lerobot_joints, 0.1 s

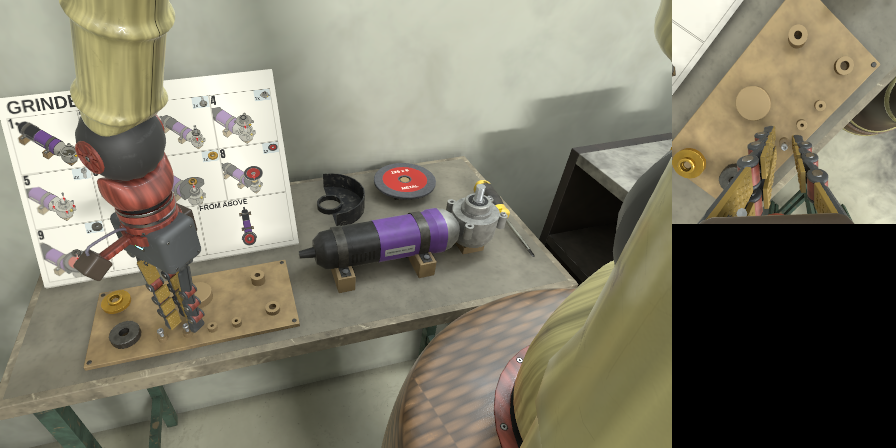R joints -37 18 41 96 0 24 92, 429 301 846, 0 0 -100, -82 -58 0, 20. Torso joints 262. Camera -31 256 1345, 71 -29 -64, -39 -92 -2
{"j1.pos": -37.1, "j2.pos": 18.0, "j3.pos": 41.4, "j4.pos": 95.9, "j5.pos": -0.5, "j6.pos": 24.2, "j7.pos": 92.3, "grip.pos": 15, "t1.pos": 262.1}

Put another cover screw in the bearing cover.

{"j1.pos": -36.8, "j2.pos": 18.5, "j3.pos": 41.7, "j4.pos": 95.7, "j5.pos": 0.7, "j6.pos": 23.6, "j7.pos": 91.0, "grip.pos": 15, "t1.pos": 262.2}
